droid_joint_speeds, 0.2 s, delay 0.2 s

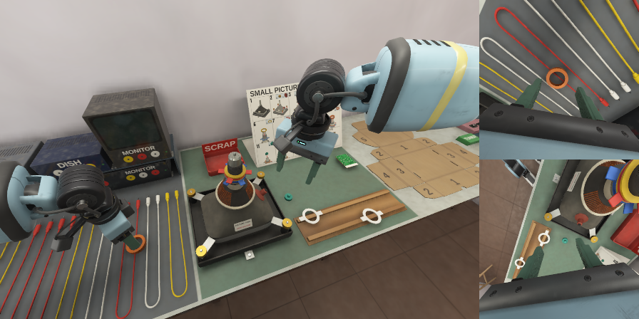R joints 136 32 -106 102 -75 81 -80, 495 -135 222, 0 0 -100, 55 84 0, 64. L joints 114 63 -108 121 -102 74 17, 413 300 60, 0 0 -100, 67 74 1, 67. Torso joints 407. Base. Head 0 44. Camera 195 0 556, 72 0 -70, -1 -100 0

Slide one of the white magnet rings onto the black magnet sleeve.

[-0.40, 0.30, -0.21, 0.03, -0.46, -0.31, -0.46, 0.42, 0.00, 0.01, 0.00, 0.00, 0.00, 0.00, 0.00, 0.40, 0.000, 0.000, 0.000, 0.00, 0.00, 0.00]
